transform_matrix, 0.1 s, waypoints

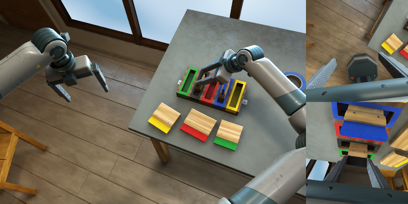R 663 -435 912, 37 50 -78, -81 59 0, 59. L 599 11 1111, 0 0 -100, 0 -100 0, 128. Camera 112 -230 1837, 47 3 -88, -21 -97 -14
right matrix: -0.463 -0.806 0.368 0.663 -0.632 0.592 0.501 -0.435 -0.622 -0.001 -0.783 0.912; gripper: 0.059
left matrix: 1.000 0.000 -0.002 0.599 0.000 -1.000 0.002 0.011 -0.002 -0.002 -1.000 1.111; gripper: 0.128

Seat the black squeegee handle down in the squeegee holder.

right matrix: -0.467 -0.806 0.363 0.663 -0.638 0.591 0.493 -0.435 -0.612 -0.002 -0.791 0.911; gripper: 0.080
left matrix: 1.000 0.000 -0.001 0.600 0.000 -1.000 0.001 0.011 -0.001 -0.001 -1.000 1.111
